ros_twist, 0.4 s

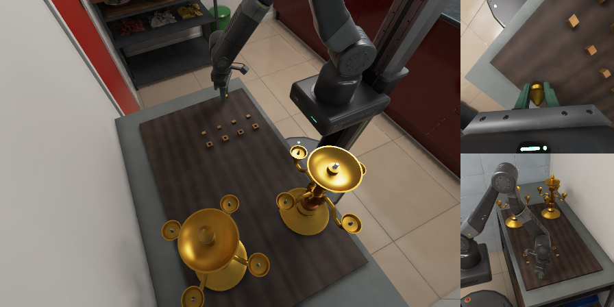R 445 -204 911, 0 0 -100, 59 81 0, 27. Base. Camera 686 476 1581, -18 -51 -84, -92 40 -4

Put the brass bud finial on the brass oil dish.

twist: {linear: {x: -0.013, y: 0.167, z: 0.127}, angular: {x: 0.00, y: 0.00, z: 0.81}}
gripper: {position: 0.017}
cmd_vel: {linear: {x: 0.000, y: 0.000}, angular: {z: 0.000}}
